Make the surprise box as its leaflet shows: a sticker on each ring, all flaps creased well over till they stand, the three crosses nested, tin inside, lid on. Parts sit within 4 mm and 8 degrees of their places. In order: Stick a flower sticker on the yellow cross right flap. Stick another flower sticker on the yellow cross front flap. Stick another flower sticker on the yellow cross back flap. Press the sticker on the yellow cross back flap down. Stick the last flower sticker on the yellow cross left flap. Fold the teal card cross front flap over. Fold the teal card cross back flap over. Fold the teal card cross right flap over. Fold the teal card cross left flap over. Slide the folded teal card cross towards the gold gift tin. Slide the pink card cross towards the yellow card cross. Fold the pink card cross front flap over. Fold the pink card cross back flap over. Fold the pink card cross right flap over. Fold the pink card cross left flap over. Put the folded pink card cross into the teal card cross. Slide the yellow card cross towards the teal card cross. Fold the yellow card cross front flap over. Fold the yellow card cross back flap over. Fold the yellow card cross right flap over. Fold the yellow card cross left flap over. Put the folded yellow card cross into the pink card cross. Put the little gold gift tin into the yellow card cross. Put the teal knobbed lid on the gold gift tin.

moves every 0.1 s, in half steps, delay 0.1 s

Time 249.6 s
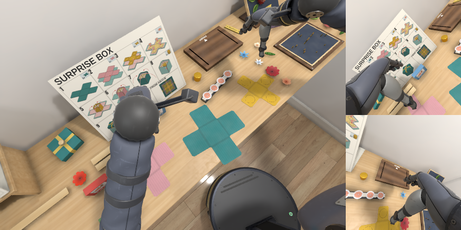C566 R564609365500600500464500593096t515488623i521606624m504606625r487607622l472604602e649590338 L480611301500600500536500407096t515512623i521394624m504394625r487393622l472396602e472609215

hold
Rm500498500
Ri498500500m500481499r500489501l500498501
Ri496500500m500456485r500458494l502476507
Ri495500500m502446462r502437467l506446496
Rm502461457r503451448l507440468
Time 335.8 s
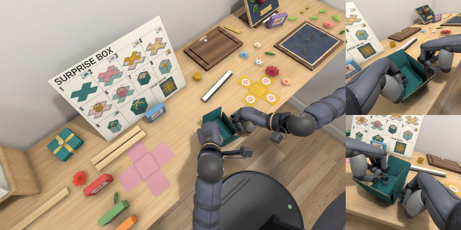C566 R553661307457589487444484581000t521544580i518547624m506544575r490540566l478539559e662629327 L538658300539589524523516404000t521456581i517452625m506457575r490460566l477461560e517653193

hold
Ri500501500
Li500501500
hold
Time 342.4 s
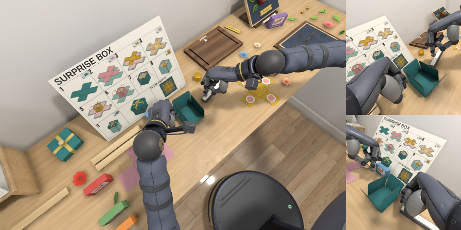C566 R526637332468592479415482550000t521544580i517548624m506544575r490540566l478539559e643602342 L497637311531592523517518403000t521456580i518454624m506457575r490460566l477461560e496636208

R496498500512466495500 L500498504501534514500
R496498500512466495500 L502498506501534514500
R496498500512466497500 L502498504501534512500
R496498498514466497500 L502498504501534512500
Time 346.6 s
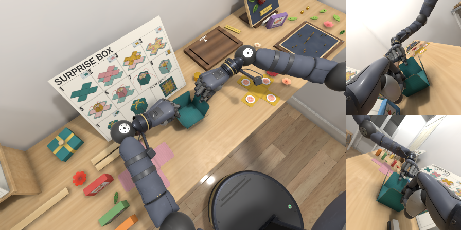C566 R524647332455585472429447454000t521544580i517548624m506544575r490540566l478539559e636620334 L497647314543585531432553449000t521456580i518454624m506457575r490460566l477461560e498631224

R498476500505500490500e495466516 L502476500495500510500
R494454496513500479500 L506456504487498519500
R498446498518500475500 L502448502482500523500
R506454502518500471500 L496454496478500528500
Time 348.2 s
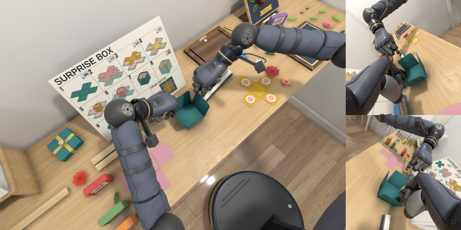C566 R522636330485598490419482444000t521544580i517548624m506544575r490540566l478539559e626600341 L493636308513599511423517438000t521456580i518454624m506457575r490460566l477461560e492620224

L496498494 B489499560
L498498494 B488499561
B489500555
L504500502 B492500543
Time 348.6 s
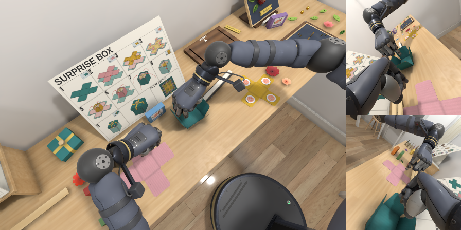C566 R505636307487598488430483430000t521544580i517548624m506544575r490540566l478539559e607600338 L481636281512598513435518426000t521456580i518454624m506457575r490460566l477461560e495620200

B495500527
R500502504 L500502506
R502502506
L502500504
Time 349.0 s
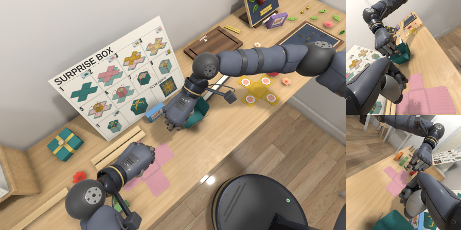C566 R500636298488598487435483426000t521544580i517548624m506544575r490540566l478539559e597599335 L478636271511598514441518421000t521456580i518454624m506457575r490460566l477461560e498620188

hold
hold
hold
hold
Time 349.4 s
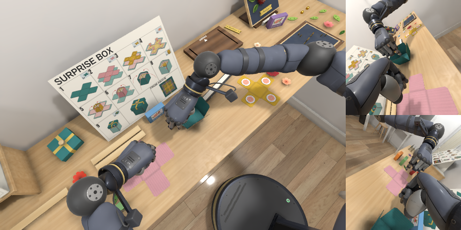C566 R501636299488598487435482426000t521544580i517548624m506544575r490540566l478539559e598600335 L478636272511598514440517422000t521456580i518454624m506457575r490460566l477461560e498620189

hold
R472522474500496500500 L469522484
R442542446502494498500 L436544469498498502500
R429552433504492496500 L421552464
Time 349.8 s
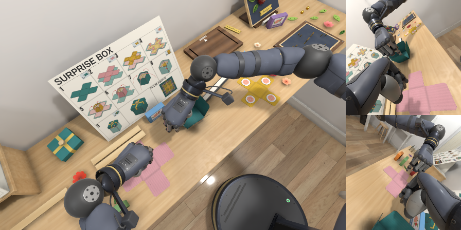C566 R497639295488598487436482425000t521544580i517548624m506544575r490540566l478539559e595601333 L474639270510599513440517421000t521456580i518454624m506457575r490460566l477461560e498620188

R429552437504492498500 L423554466498498502500
R442562446502494500500 L436560471496498502500
R455566457502494500500 L450562478
R474544476502496500500 L473540488498500502500
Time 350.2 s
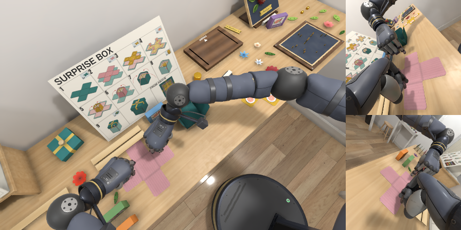C566 R483652282492599488440485421000t521544580i517548624m506544575r490540566l478539559e578605319 L458652262509599512442515420000t521456580i518454624m506457575r490460566l477461560e496616189

L492514495
hold
R504498500
Re500494504
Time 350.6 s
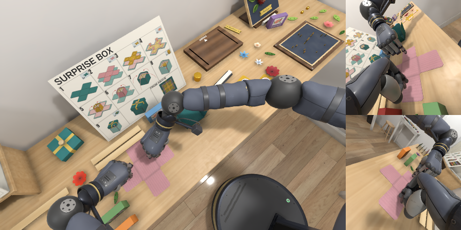C566 R481656280492599489441486420000t521544580i517548624m506544575r490540566l478539559e574607313 L456656261509599511441514420000t521456580i518454624m506457575r490460566l477461560e496614191

hold
R498508500 L498508500
R500522500 L500522500
R502528500 L502528500
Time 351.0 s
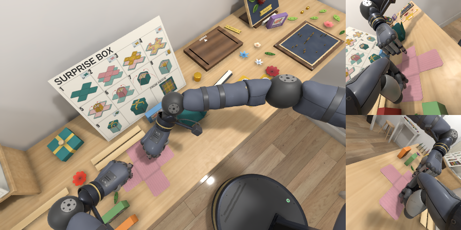C566 R480657280492599489441486420000t521544580i517548624m506544575r490540566l478539559e574606313 L456657261509599511442514420000t521456580i518454624m506457575r490460566l477461560e496615192

R500524500 L502524500
R514514499 L514516499
R540506499 L542506495
R560506502 L564504491i500498501
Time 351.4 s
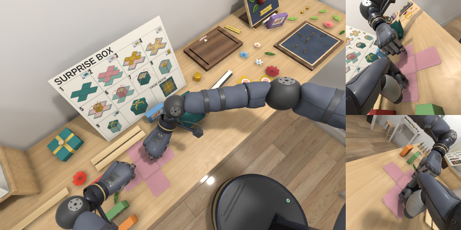C566 R483661280491599489441486420000t521544580i517548625m506544575r490540566l478539559e575609313 L458661261508599512442514420000t521456580i518455624m506457575r490460566l477461560e497617191

R566508501 L570504493
R566508501e556504548 L570504495500500500500i499498501
R566508499 L570504493i499496501
R566508499 L570504493e519530457
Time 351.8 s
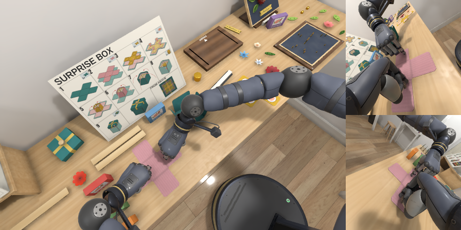C566 R496661280491599489441485420000t521544580i517548625m506544575r490540566l478539559e587611324 L473661259507599512441514420000t521456580i518455624m506457575r490460566l477461560e502628180

R566508499i500499500 L570504495
R564508503i500499500 L568504497
R561508510 L564504503
R559506516 L563504507i499495502
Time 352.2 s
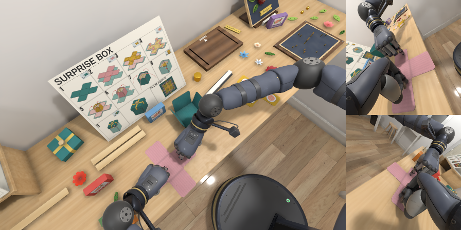C566 R510661280491599489441485420000t521544580i517548625m506544575r490540566l478539559e599611332 L487661259508599512441514420000t521456580i518455623m506457575r490460566l477461560e506634172

R559508518 L565504509
R557508516 L565504509
R557508516 L565504509i499494502
R545508513e539492515 L551504508i499493502
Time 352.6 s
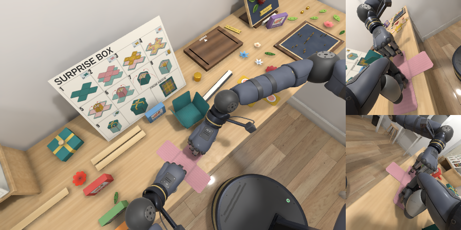C566 R522661284491599489441485420000t521544580i517548624m506544575r490540566l478539559e611611337 L501661260508599512441514420000t521456581i518455624m506457575r490460566l477461560e510638169

R525506506 L526506504i499493502
R508498501 L508496501i499493502
R502482500 L502480500
R505472482504500494500i500501500 L498472500504502496500i499496501
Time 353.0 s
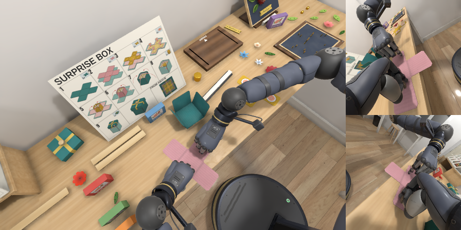C566 R526660285491599489441486420000t521544580i517547624m506544575r490540566l478539559e616610339 L506660261508599511441514420000t521456581i517451625m506457575r490460566l477461560e511639168

R514480449511504485500 L498482498511504489500i500501500
R519490424515506481500 L496496496517506487500
R518492418517506481500 L494502496519508485500i500501500
R518492418516506479500 L494500496521508482500i500501500
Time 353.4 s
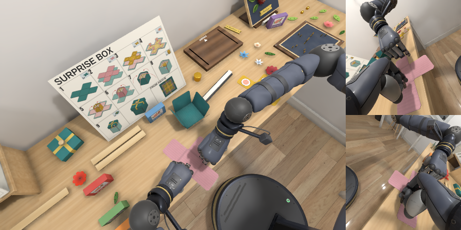C566 R530656271504600499438501422000t521544580i517548624m506544575r490540566l478539559e607605338 L505657261518596522440528425000t521456581i517451625m506457575r490460566l477461560e512640168

R520494420516506479500 L496500498519508483500
R520494420516506479500 L496500498519508485500
R520494418516508479500e419480456 L496500498519506485500
R515496437513506485500e437482462 L496502498515504489500
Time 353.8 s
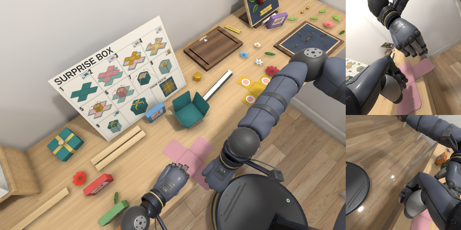C566 R535655256518598509436519426000t521544580i517548624m506544575r490540566l478539559e594603332 L505657261530590533440544433000t521456581i517452625m506457575r490460566l477461560e514642168

R508498471506502494500 L498500498
R502498496
hold
hold
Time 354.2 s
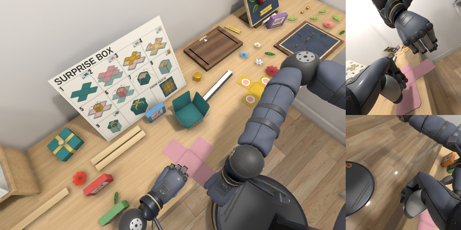C566 R537654250523596513436526428000t521544580i517548624m506544575r490540566l478539559e586600327 L504657261533587537441550436000t521456581i517452625m506457575r490460566l477461560e516643168

R476526504500496498500 L476518500500496498500
R455550509500492498500 L456534501500492498500
R465546511500494500500 L468536502
R486530507 L490526501
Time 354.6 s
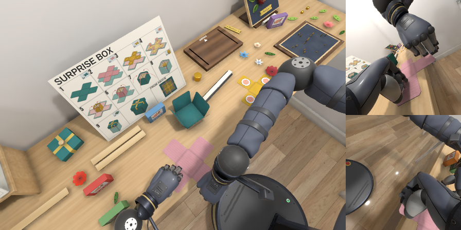C566 R530661251524596514439526426000t521544580i517548624m506544575r490540566l478539559e584603325 L499661261533586538444550434000t521455581i517452625m506457575r490460566l477461560e515643169

R494514506 L502518498
R489502511
R487486511 L500516500
R490470507i499503501
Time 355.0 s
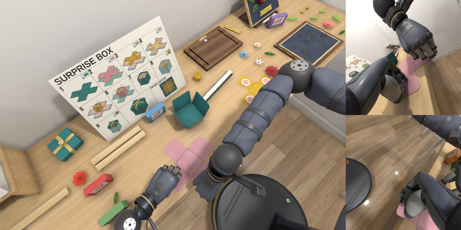C566 R529663253523596514439526425000t521544580i517548624m506544575r490540566l478539559e584605324 L498662261533586539444551435000t521455581i516448626m506457575r490460566l477461560e515643170

R489460509498500502500
R485458515496500504500
R480460522487502511500 Li501505498
R476464528477502518500 Li501506498
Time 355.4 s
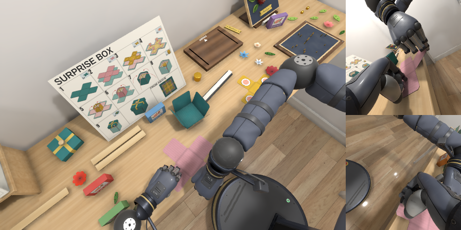C566 R526655255521597512438522425000t521544580i517549624m506544575r490540566l478539559e584601325 L498662261533586539444551435000t521455581i516447626m506457575r490460566l477461560e515643170

R473472536472502522500 Li501506498
R467478541472504524500e552518528 Li501507498
R461486543472504524500 Li501507498
R459494543472504524500 Li501507498
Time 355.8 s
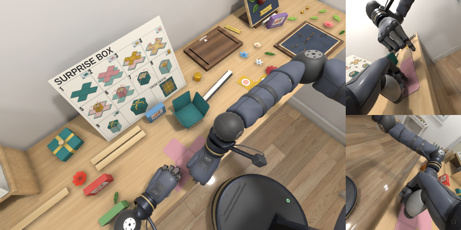C566 R518648262501599488435492424000t521544580i517551625m506544575r490540566l478539559e597606333 L498662261533586539444551435000t521455581i516448626m506457575r490460566l477461560e515643170

R465502541472504524500 Li502510497
R469510536474504522500 Li502511496
R470518532479502518500 Li502511496
R472524528485502513500i500499500 Li502511496
